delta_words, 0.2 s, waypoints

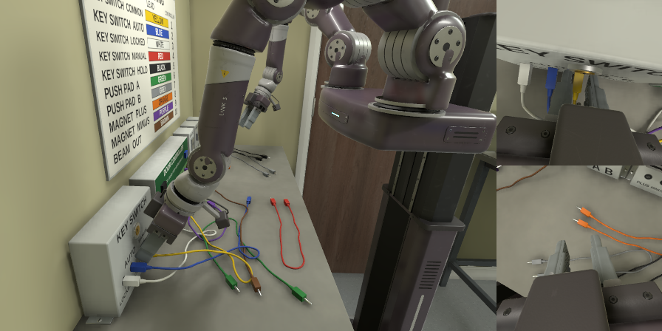R -4 249 1091, -46 81 -36, -58 3 81, 31. L -181 356 453, -55 83 0, 1 0 100, 20. Base. Camera 419, 1 36 93, 100 -4 0

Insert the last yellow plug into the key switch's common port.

R left 1 near 1 tipaway 0 L left 4 near 1 tipaway 0 open 1 B500500500
